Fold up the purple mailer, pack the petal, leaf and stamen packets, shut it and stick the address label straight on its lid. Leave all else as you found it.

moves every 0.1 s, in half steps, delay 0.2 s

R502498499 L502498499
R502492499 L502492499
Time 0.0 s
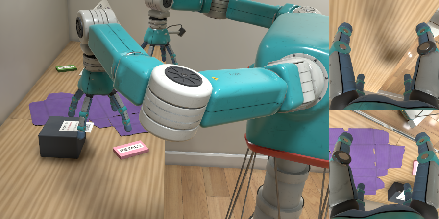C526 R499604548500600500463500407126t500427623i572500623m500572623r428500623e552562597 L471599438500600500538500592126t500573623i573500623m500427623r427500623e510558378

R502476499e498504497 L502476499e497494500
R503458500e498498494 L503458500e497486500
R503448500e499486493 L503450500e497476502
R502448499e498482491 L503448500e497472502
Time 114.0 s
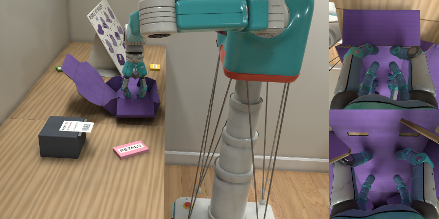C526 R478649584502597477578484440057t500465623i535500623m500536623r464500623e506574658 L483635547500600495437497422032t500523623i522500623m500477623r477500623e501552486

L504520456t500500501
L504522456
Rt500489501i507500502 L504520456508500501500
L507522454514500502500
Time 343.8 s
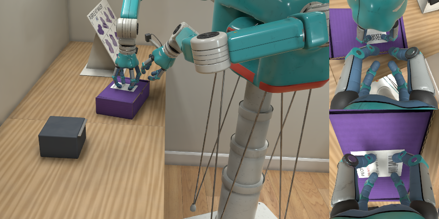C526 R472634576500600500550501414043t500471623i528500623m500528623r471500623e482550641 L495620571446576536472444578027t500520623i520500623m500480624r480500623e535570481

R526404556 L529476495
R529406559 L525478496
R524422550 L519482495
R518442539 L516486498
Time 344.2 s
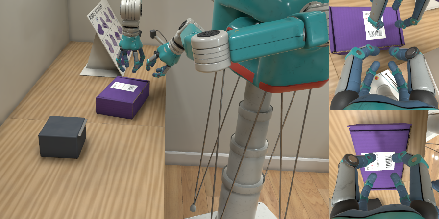C526 R477616586500600500551500414043t500472623i528500623m500528623r471500624e488538655 L500616570446576536472444578027t500520623i520500623m500480624r480500623e535568479

R510468520 L509492498
L503496500
R500498500
hold
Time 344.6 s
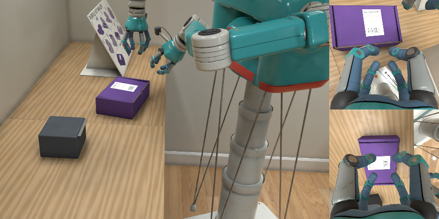C526 R480606592500600500551500414042t500472623i528500623m500528623r471500624e492534661 L503614570446576536472444578027t500520623i520500623m500480624r480500623e535568479

hold
hold
R503500500
hold
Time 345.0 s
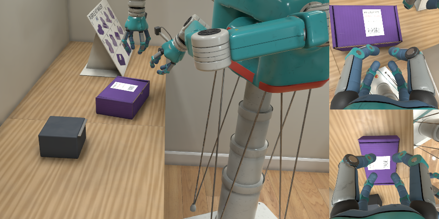C526 R480606592500600500551500414042t500472623i528500623m500528623r471500624e492534661 L503614570446576536472444578027t500520623i520500623m500480624r480500623e535568479

hold
hold
hold
hold
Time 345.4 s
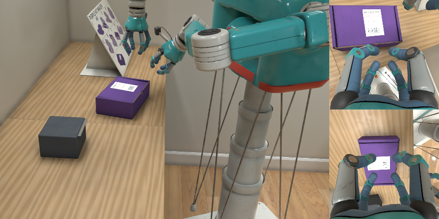C526 R480606592500600500551500414042t500472623i528500623m500528623r471500624e491534661 L503614570446576536472444578027t500520623i520500623m500480624r480500623e535568479

hold
hold
hold
hold
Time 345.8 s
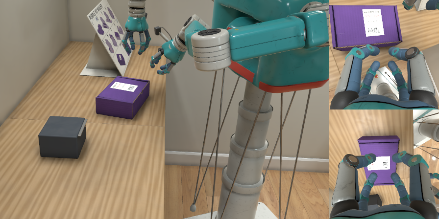C526 R480606592500600500551500414042t500472623i528500623m500528623r471500624e491534661 L503614570446576536472444578027t500520623i520500623m500480624r480500623e535568479

hold
hold
hold
hold
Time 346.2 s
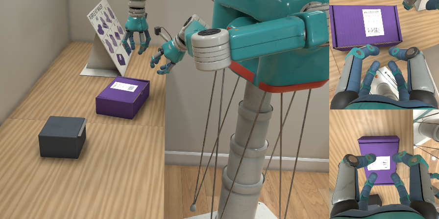C526 R480606592500600500551500414042t500472623i528500623m500528623r471500624e491534661 L503614570446576536472444578027t500520623i520500623m500480624r480500623e535568479

hold
hold
hold
hold
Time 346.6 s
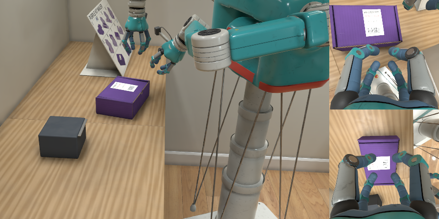C526 R480606592500600500551500414042t500472623i528500623m500528623r471500624e491534661 L503614570446576536472444578027t500520623i520500623m500480624r480500623e535568479

done
